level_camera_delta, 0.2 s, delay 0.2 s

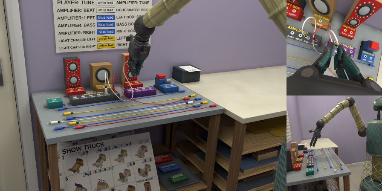R -32 360 1338, -18 90 41, 89 -2 45, 11. Base. Camera 503, 1 34 94, 100 -3 0

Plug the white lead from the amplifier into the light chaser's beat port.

R492526509502504505489 B500500500
